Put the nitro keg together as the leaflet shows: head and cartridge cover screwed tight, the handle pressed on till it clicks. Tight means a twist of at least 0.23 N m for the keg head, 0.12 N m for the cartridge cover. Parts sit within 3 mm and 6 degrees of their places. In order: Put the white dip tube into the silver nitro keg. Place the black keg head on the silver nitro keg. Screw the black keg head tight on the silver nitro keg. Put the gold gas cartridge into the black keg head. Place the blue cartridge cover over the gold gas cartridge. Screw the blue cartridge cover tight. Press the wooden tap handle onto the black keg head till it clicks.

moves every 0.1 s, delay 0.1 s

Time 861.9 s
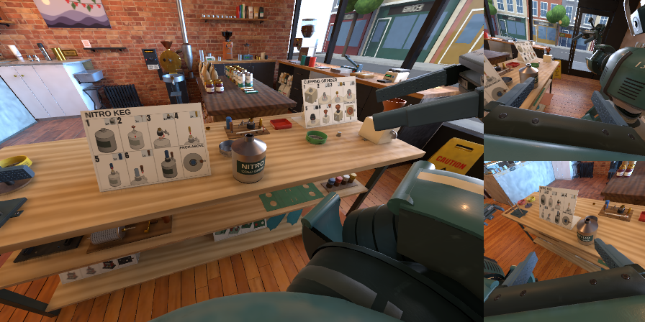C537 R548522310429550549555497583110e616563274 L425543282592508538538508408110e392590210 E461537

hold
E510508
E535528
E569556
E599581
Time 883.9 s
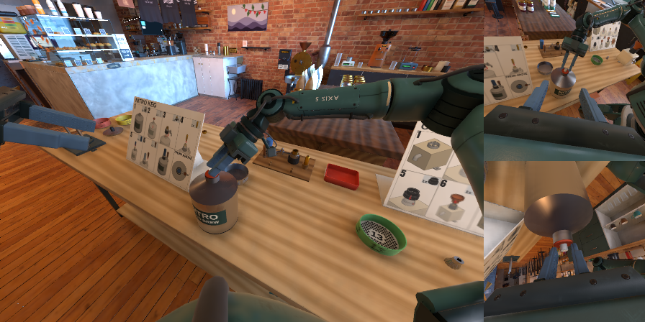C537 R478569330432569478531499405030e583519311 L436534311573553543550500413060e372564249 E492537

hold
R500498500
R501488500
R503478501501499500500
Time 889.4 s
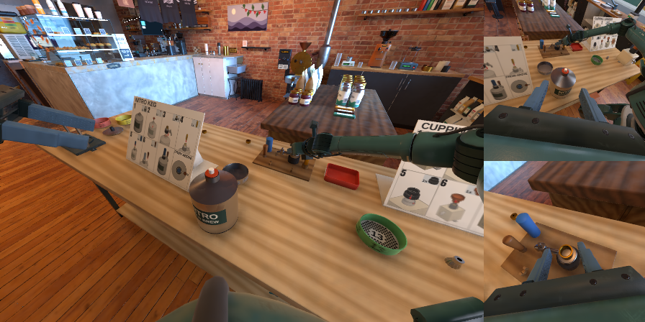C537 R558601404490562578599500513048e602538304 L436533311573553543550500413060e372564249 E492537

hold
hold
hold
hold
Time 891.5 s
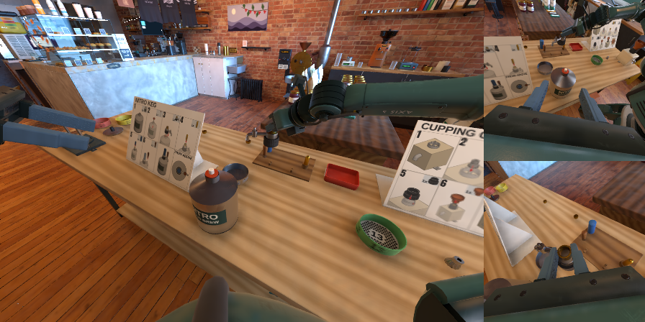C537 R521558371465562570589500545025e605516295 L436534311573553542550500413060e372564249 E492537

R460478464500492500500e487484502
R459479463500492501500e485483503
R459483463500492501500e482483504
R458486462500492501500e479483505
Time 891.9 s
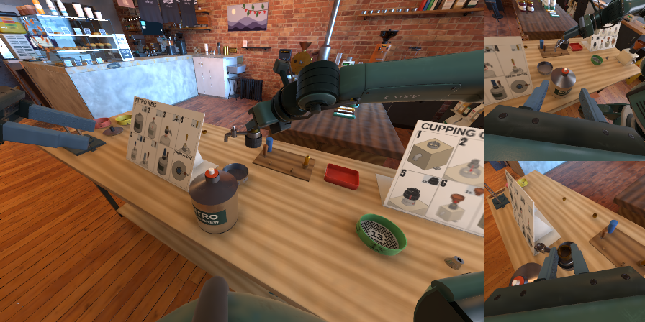C537 R505550355457562566584500555025e600509296 L436534311573553542550500413060e372564249 E492537

R458490462500492500500e476484506
R458494461500492500500e473485507
R458499461500492501500e471487508
R461502465500493501500e471489508
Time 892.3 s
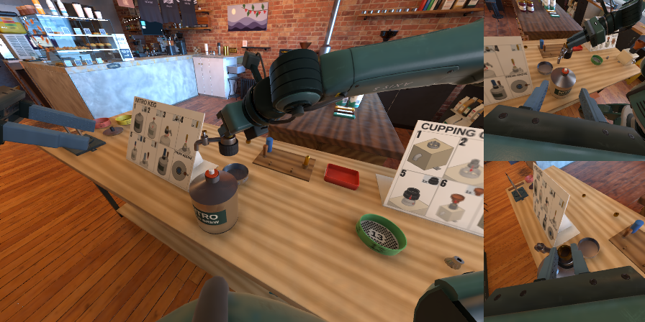C537 R487546339450562561577500564025e590502298 L436534311573553542550500413060e372564249 E492537

R473512475500495500500e477496508
R486518487
R496515495
hold
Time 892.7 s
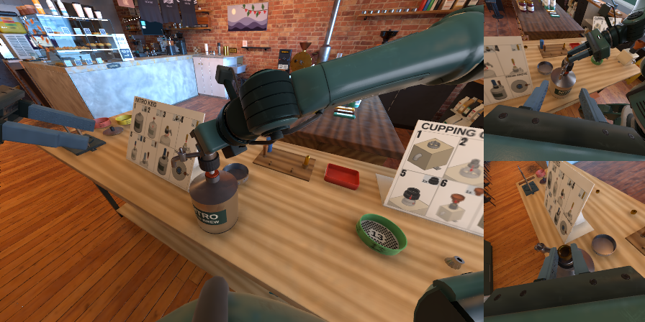C537 R478551331447562558574500568025e580499302 L436533311573553543550500413060e372564249 E492537

hold
hold
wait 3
R502503502500500501500
R503508503
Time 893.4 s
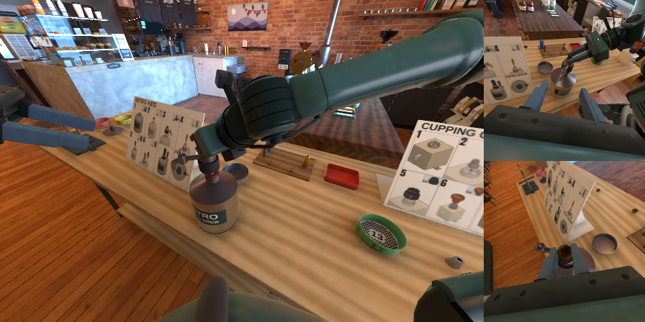C537 R478552330447562558573500568025e580500302 L436533311573553543550500413060e372564249 E492537

R503511502
R501510500
R500507499
hold
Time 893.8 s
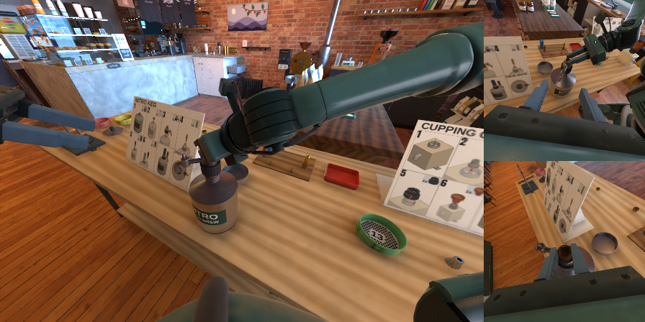C537 R479556331446561558574501568025e581503304 L436534311573553543550500413060e372564249 E492537

R500500500
hold
hold
R500501500
R500503500499500501500
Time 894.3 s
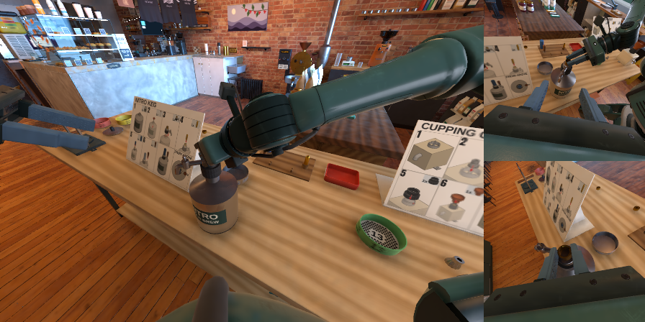C537 R479557331446561558573500568025e580503304 L436534311573553543550500413060e372564249 E492537

R501505499
R501505500
R500503500
R500501500
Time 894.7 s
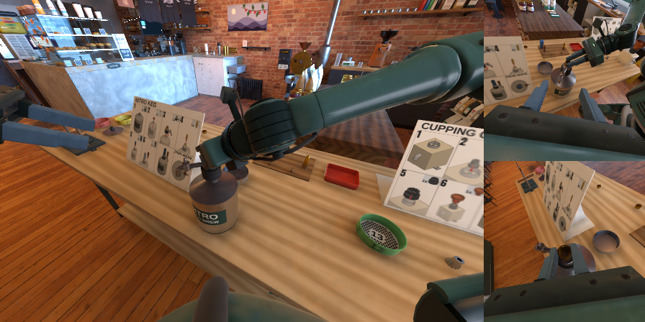C537 R479559331446562557573502568025e581504305 L436533311573553543550500413060e372564249 E492537

hold
hold
R500502500e499498499
R500504500
hold
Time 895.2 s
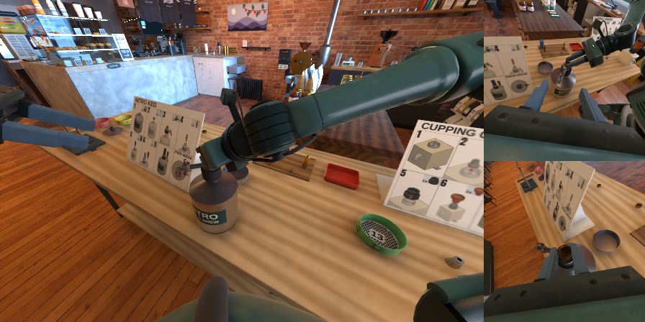C537 R479559331446562557573502568025e580504305 L436533311573553543550500413060e372564249 E492537

R500501500500500500500
hold
hold
R500502500500500500520
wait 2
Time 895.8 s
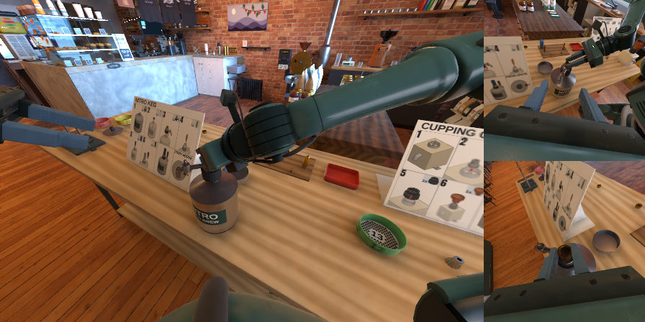C537 R479560331446561557573501568030e580504305 L436533311573553543550500413060e372564249 E492537

hold
hold
hold
R504495497
R510488490
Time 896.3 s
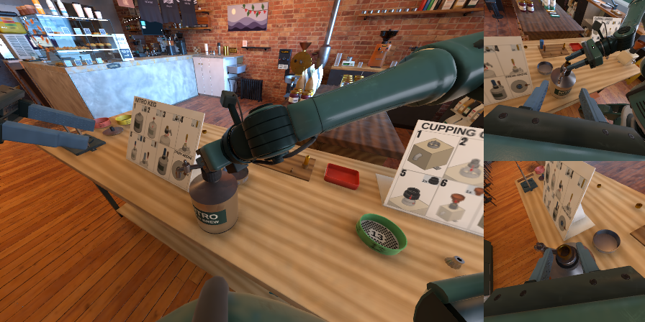C537 R479560331446561557573501568045e580505305 L436533311573553543550500413060e372564249 E492537

R520486490500501500495 L503501501499499502476
R530490497500504500500e528497484 L509503504497498505500
R539499511500507500500e532504485 L516505508494498508500
R544509525499510500500e532513488 L523507512491497511500
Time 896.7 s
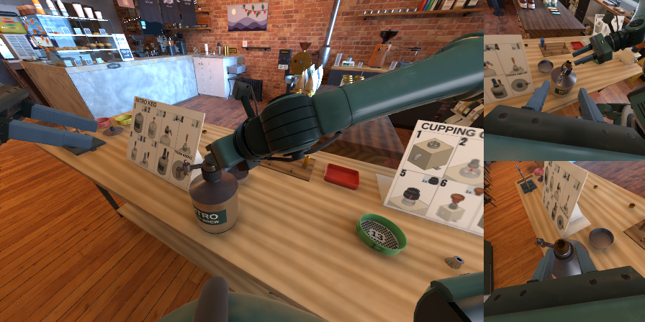C537 R486555328447561559575501566040e588503301 L438534312571556542551500414051e372563251 E492537

R546516534499512499500e532518490 L526508513489496513500
R547518536500512499500e528521490 L527509514489495514500
R546518535500512499500e526520490 L527509513489495515500
R546517535500512499500e523519490 L527509512490496514500e523473535
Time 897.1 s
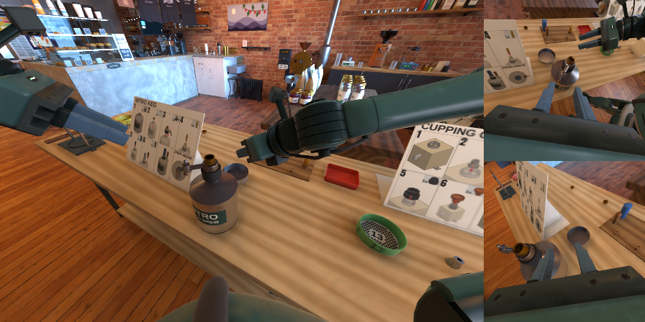C537 R505561340457562566584502554040e601510296 L448537317558573536556497417036e378554267 E492537

R547518535500512499500e520518490 L526510512490496514500e520467528
R547518535500512499500e518517490 L525511512489495514500e520464523
R546518534500512500500e515516491 L525511512489495514500e523463521
R545519534500512500500 L525512512490496514500e524465519
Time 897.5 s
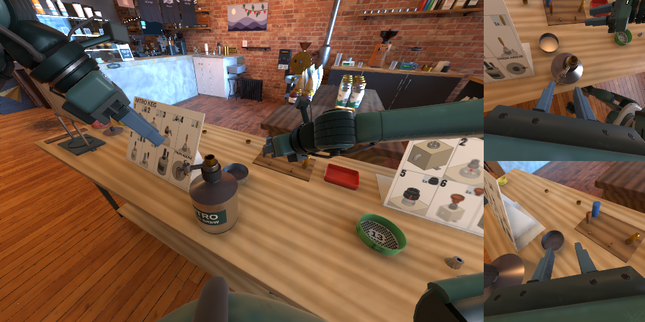C537 R524568355469562572592501539040e610518292 L459542322539588527562496421036e387542280 E492537

R545521533500512499500e511522496 L524514511490496514500e528465518
R545522532500512499500 L524515511490495513500e530468516
R546524532500513500500 L523516511490495513500e534469515
R544524532500512500500 L523516510490496513500e538470514
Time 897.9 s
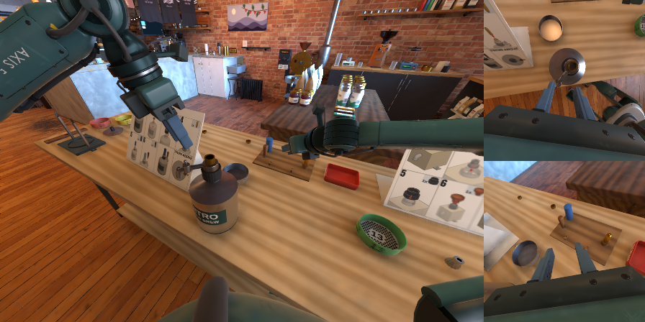C537 R542576369482563576597501523040e615525290 L469547327519597514567498426036e398527288 E492537

R542526530500512499500 L520514509491496512500e537474511
R542528530500512499500 L516511507493497509500e531478507
R537526526500511500500 L510507504496498506500e521486504
R529520521500508500500
